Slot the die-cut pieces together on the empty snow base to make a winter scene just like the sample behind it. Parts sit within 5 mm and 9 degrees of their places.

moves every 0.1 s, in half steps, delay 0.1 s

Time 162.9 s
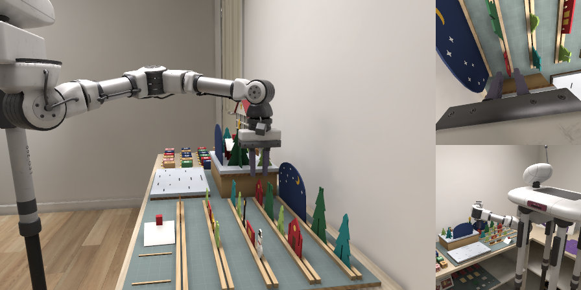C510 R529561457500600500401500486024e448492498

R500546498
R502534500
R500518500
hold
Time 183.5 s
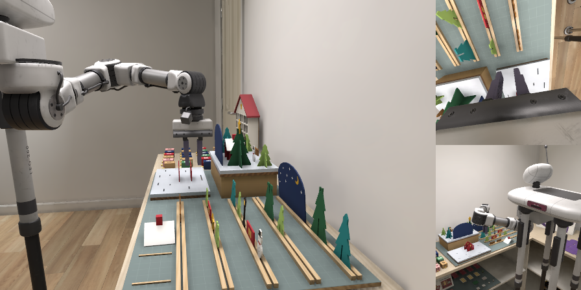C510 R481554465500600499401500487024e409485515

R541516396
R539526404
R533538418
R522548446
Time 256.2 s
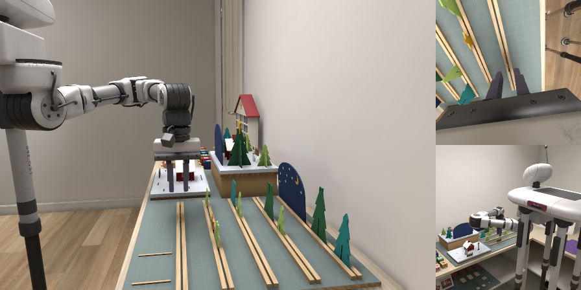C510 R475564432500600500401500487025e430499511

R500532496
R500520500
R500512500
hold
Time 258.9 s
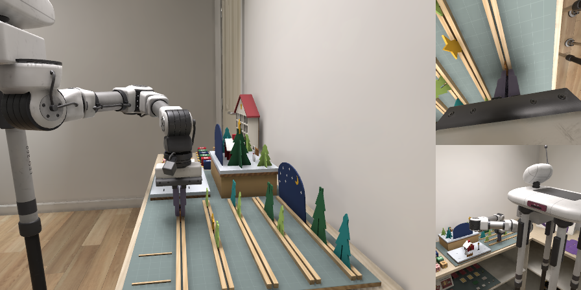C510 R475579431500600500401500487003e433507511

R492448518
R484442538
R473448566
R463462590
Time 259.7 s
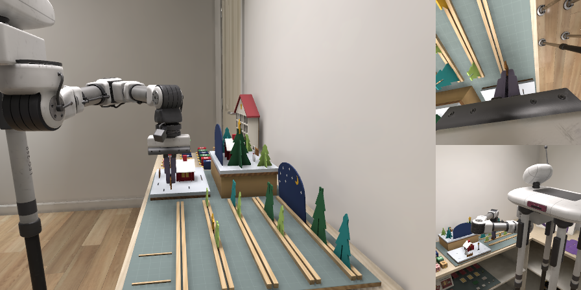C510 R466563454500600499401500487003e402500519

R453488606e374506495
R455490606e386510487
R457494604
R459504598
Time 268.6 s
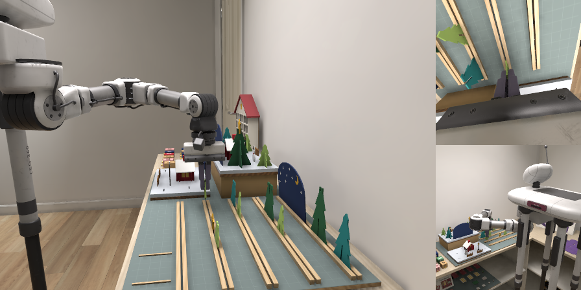C510 R490569455500600500401500487003e422500515

R424454551e400482523
R410466561e380492521
R409476563
R410486561
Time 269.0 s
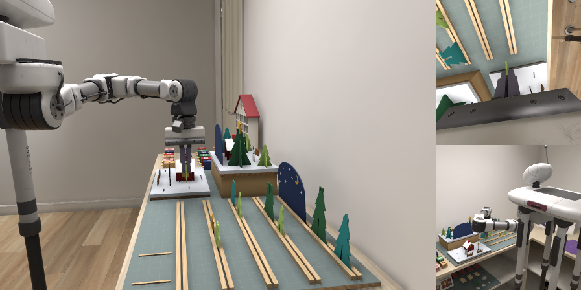C510 R474559467501600500401501487003e403496519

R416498557
R434518545
R454534530
R476540514
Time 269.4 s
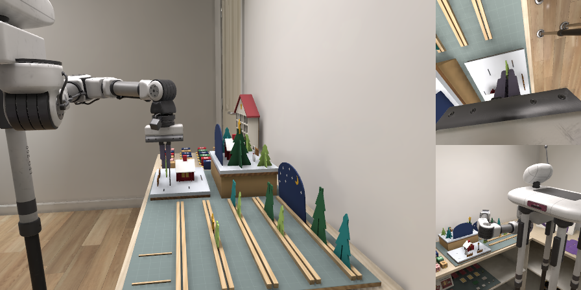C510 R458560477501600500401501487003e379497519

R492536504
R500526500
R502516500
R500510500
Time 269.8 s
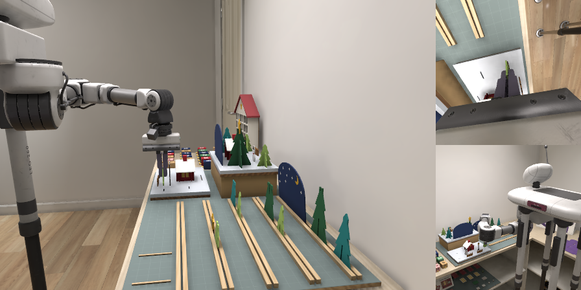C510 R456566478500600500401500487003e375500519

R500506500
hold
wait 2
R500502500
R500506500
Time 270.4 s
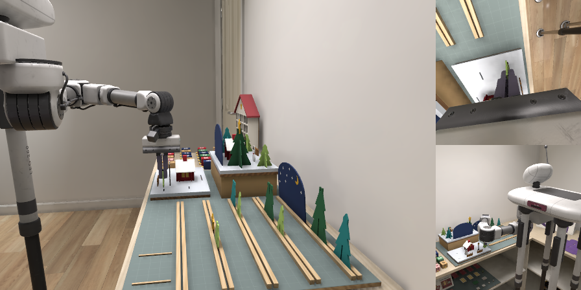C510 R456568478500600500401500487003e376501519

R500510500500498500500
R500510500
R500510500
R500508500
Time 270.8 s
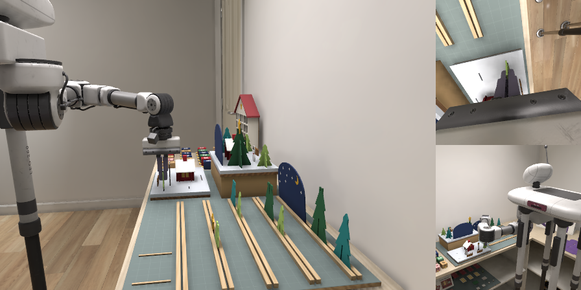C510 R456569478500600500401500486003e376502519

R500506500
R500506500
R500506500
R500508500
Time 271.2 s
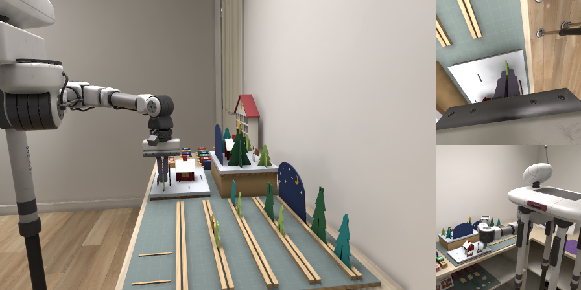C510 R456571478500600500401500486003e376503519

R500508500
R500508500
R500506500
R500506500
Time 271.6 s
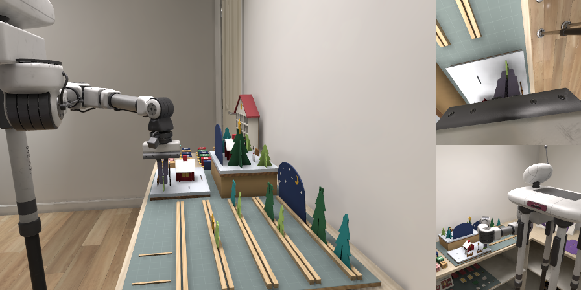C510 R456572478500600500401500486003e376503519

R500504500
hold
hold
hold
R500500500500500500521
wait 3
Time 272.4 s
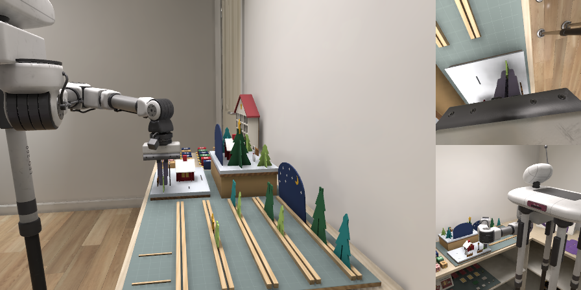C510 R456573478500600500401500486003e376504519

hold
hold
hold
hold
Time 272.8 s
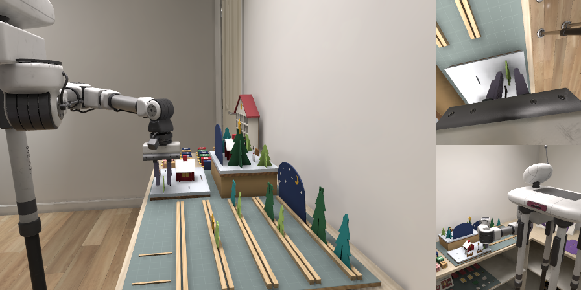C510 R456573478500600500401500486024e376504519

R500484500
R502464500
R506444496
R514434488
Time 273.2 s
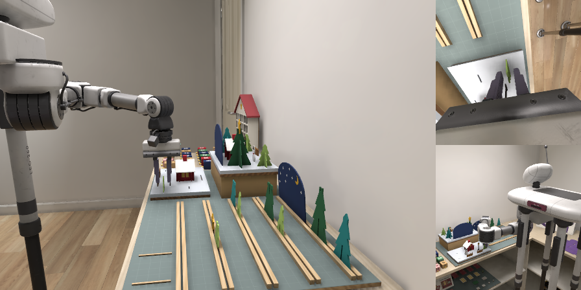C510 R457570478500600500401500486024e376502519

R538438472
R564450453
R581464437
R589476431
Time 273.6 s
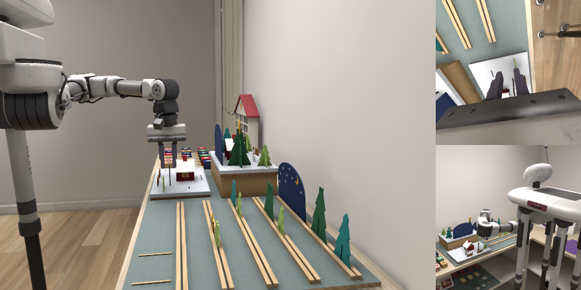C510 R462558474500600500401500486024e386495519

R591484429
R593486429500502500500
R593486429
R593488429
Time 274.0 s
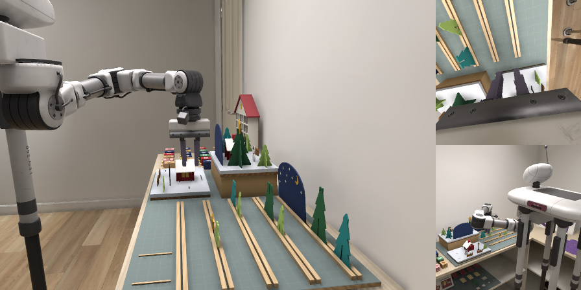C510 R482553458500600500401500486024e413491516

R591490429
R591494429
R585504435
R574518443
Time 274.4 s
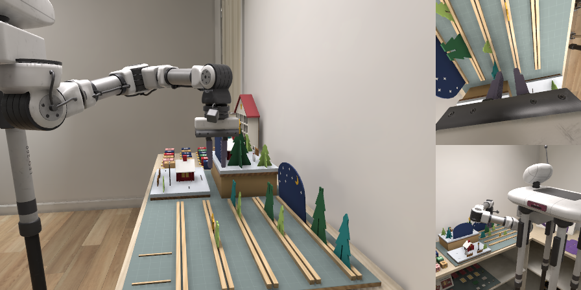C510 R501551444499600500401499487024e436490506

R550536462
R528546480
R510542494
R502532500
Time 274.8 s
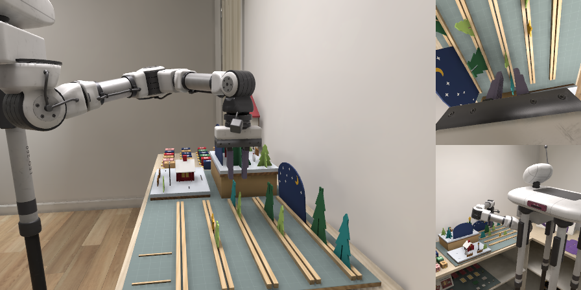C510 R512557435499600500401499487024e448493499

R500520500
R500512500
hold
hold
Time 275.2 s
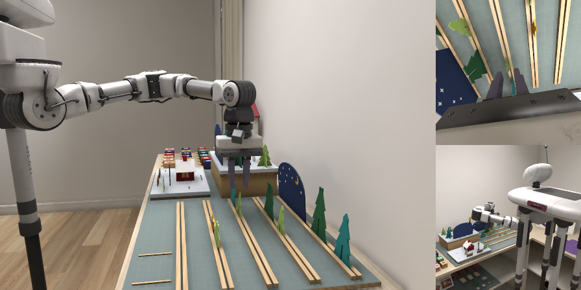C510 R513562435500600500401500487024e449496499

R500500502
hold
hold
hold
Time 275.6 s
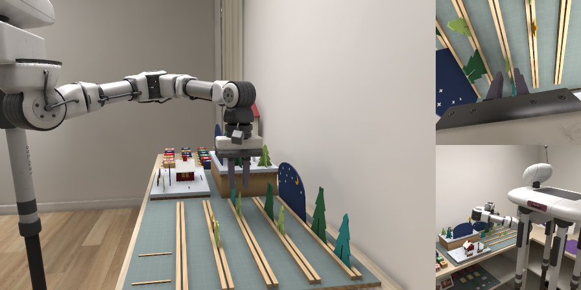C510 R513562435500600500401500487024e449496499

R500512498
R500524496
R500536498
R500540500
R500530500
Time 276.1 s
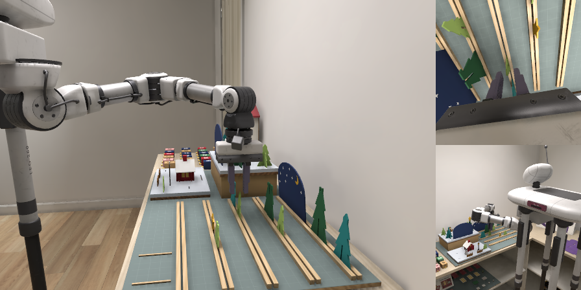C510 R513565434500600500401500487024e449498499

R500516500
R500506500
hold
hold
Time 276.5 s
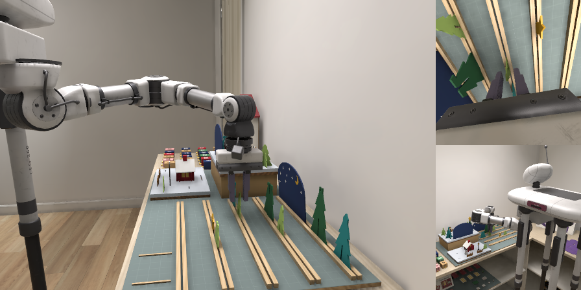C510 R513571435500600500401500487024e450500499

R500500500500500500476
hold
hold
hold
hold
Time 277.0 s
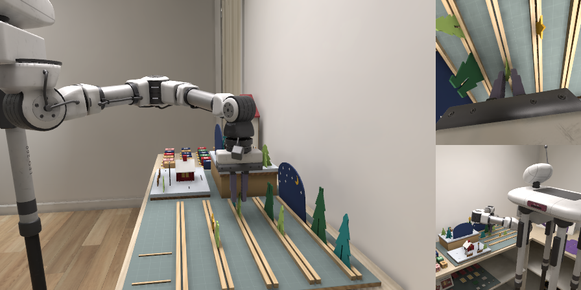C510 R513571435500600500401500487007e450500499

hold
hold
hold
R500482500
R496462502500498500500
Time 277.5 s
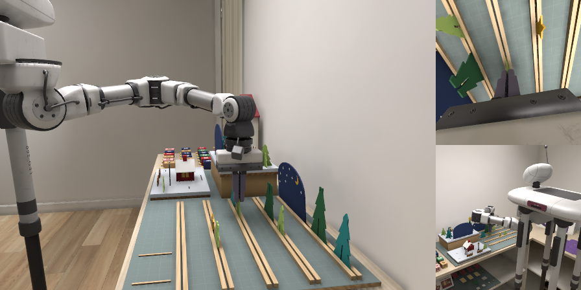C510 R513571435500600500401500487003e450500499

R484444512500492500500e478478514
R468438526500484500500
R454444536500472500500
R446456542500464500500
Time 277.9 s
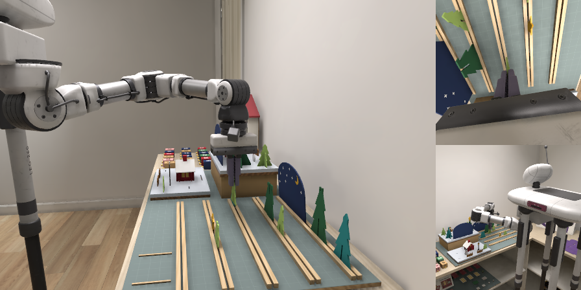C510 R508559438500600500402500479003e445496501

R446470540500460500500
R450478538500460502500
R454482536500460502500
R456484534500460500500
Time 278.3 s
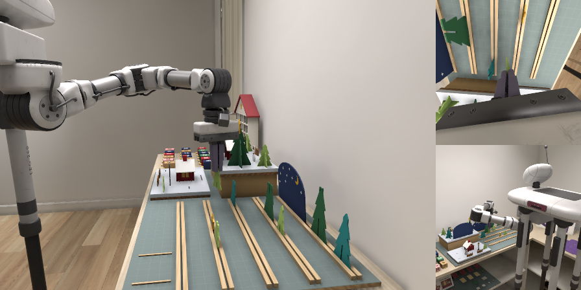C510 R498553446500600500412500453003e433490508

R458484532500458500500
R460486532500458500500
R460488530500460502500
R460488530500460500500
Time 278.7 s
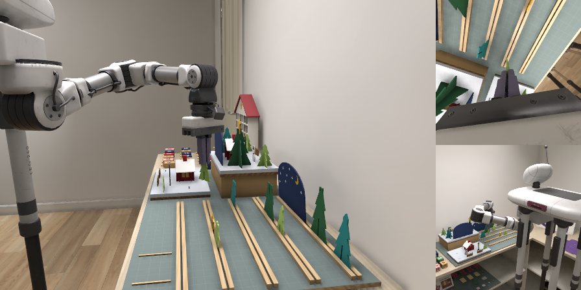C510 R489550453500600500429500429003e422486512

R460486530500460500500
R460486530500460500500
R460486532500460502500
R460486532500460500500
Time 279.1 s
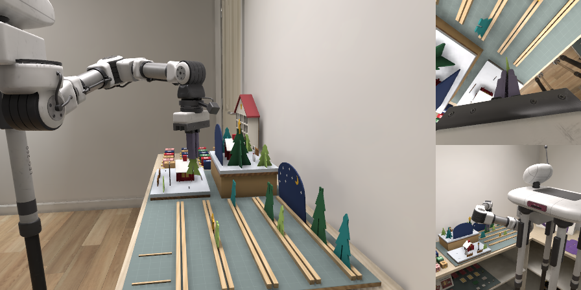C510 R481547459500600500452500412003e411483514

R460486532500460500500
R458486532500460500500
R456486534500460502500
R452488536500460500500
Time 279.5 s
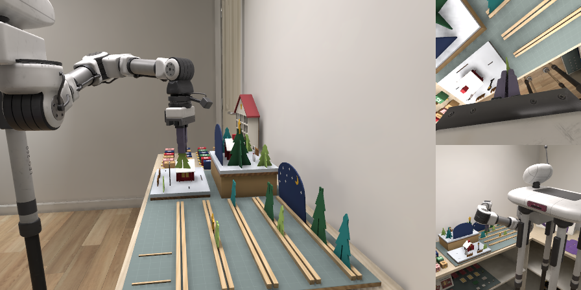C510 R474545465501600500476500403003e398480515

R446490542500460500500e424522507
R442494544498462500500e420540509
R446510542498470502500e424534505
R454526536500480502500
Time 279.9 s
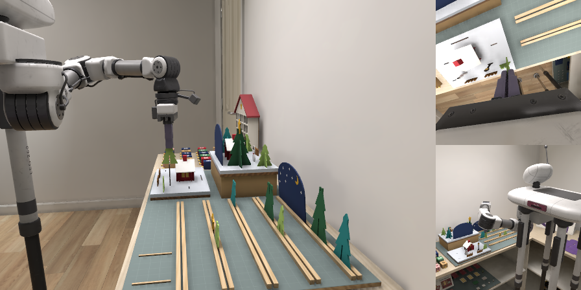C510 R462543475501600499507499400003e382482516

R472536522
R488536508
R498530500
R500520500
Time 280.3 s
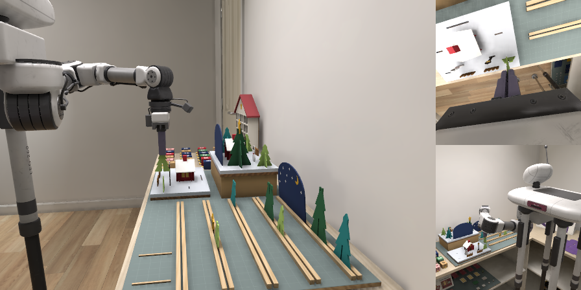C510 R457550478500600499513499401003e374486516

R500510500
R500506500
hold
hold
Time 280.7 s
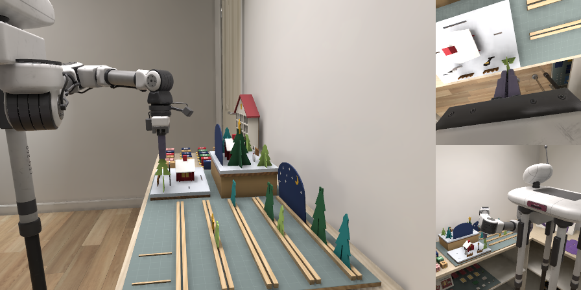C510 R457552478500600499513499401003e374487516

hold
R500500500500498500500
R502504498502498500500
R502506498
R500508500
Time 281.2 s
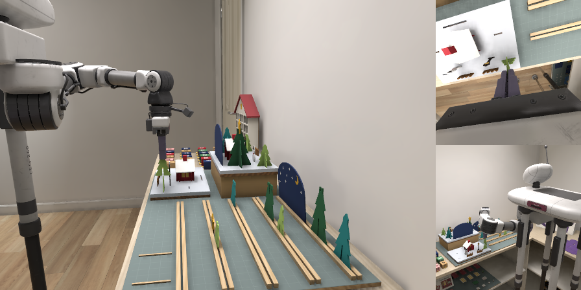C510 R457552478500600500514500401003e375487516

R500508500
R500508500
R500506500
R500508500
